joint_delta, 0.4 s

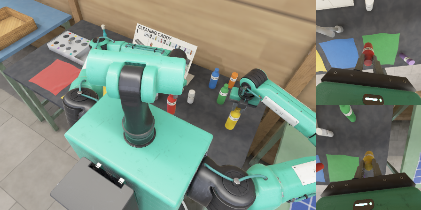R joints 84 48 -82 119 -99 91 -120, 523 -185 241, 14 2 -99, 19 -98 0, 23. L joints 78 36 -76 123 85 -100 68, 449 105 235, 0 0 -100, -30 -95 0, 25. Torso joints 685. Base. Camera -149 -181 1008, 52 32 -79, 53 -85 0

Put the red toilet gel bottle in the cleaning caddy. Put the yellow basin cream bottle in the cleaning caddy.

R497468499576504513537477 L483639528544515505481475 B500500500
